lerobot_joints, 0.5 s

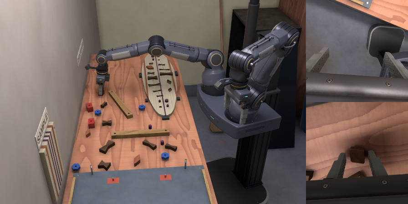R joints 4 69 -42 33 21 69 -2, 687 -390 28, 13 -5 -99, -36 -93 0, 45. L joints 23 -8 -1 90 -18 90 -26, 299 434 309, 0 0 -100, 0 -100 0, 110. Torso joints 532. Base. Camera 946 1376 1080, -26 -80 -54, -95 33 -2
{"right_j1.pos": 3.7, "right_j2.pos": 69.1, "right_j3.pos": -42.4, "right_j4.pos": 33.2, "right_j5.pos": 20.9, "right_j6.pos": 69.1, "right_j7.pos": -1.7, "right_grip.pos": 41, "left_j1.pos": 23.3, "left_j2.pos": -8.2, "left_j3.pos": -1.1, "left_j4.pos": 89.8, "left_j5.pos": -18.3, "left_j6.pos": 89.8, "left_j7.pos": -25.7, "left_grip.pos": 100, "t1.pos": 531.7, "forward.pos": 0.0, "left.pos": 0.0, "turn_left.pos": 0.0}

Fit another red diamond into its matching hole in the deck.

{"right_j1.pos": 4.1, "right_j2.pos": 69.7, "right_j3.pos": -42.3, "right_j4.pos": 32.4, "right_j5.pos": 20.9, "right_j6.pos": 69.3, "right_j7.pos": -1.6, "right_grip.pos": 14, "left_j1.pos": 23.3, "left_j2.pos": -8.2, "left_j3.pos": -1.1, "left_j4.pos": 89.8, "left_j5.pos": -18.3, "left_j6.pos": 89.8, "left_j7.pos": -25.7, "left_grip.pos": 100, "t1.pos": 531.7, "forward.pos": -0.1, "left.pos": 0.1, "turn_left.pos": 0.0}
